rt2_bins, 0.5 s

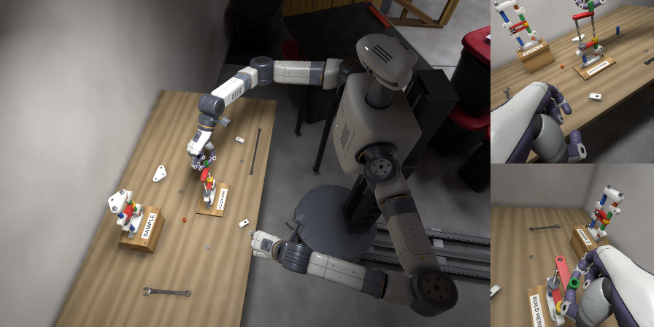R 628 73 204, -19 33 -93, 79 61 6, 4, tips 18 33 107, 19 59 108, 6 45 63, -10 42 56, -22 42 51. L 430 338 139, -11 -33 -94, -92 39 -3, 16, tips 18 -26 107, 17 -68 108, 6 -44 74, -10 -40 66, -21 -39 59. Base. Camera 477 712 1157, 1 -56 -83, -100 4 -4

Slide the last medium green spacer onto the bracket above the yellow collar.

0 128 128 91 128 128 128 255 128 128 128 128 128 128 128 128 128 128 128 128 128 128 128 128 128 128 128 128 128 215 128 128 128 128 128 128 128 128 128 128 128 128 128 128 128 128 128 128
